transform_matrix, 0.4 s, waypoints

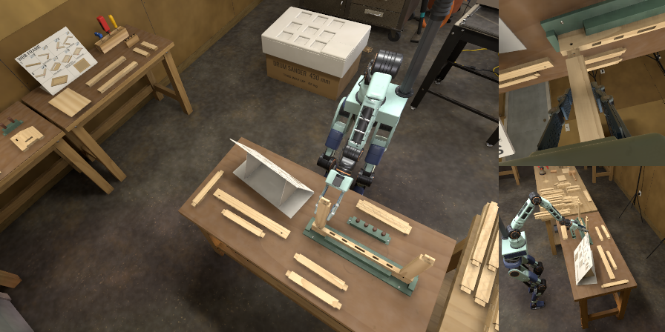R 712 54 190, 82 -3 -57, 4 100 0, 44. Base. Camera 1247 165 1353, -42 -37 -83, -53 84 -11
matrix: -0.573 0.037 0.819 0.712 0.024 0.999 -0.029 0.054 -0.819 0.004 -0.573 0.190; gripper: 0.044
base: 0.000 0.000 0.000

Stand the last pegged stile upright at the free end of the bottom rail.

matrix: -0.571 0.037 0.820 0.712 0.024 0.999 -0.028 0.054 -0.820 0.004 -0.572 0.184; gripper: 0.034
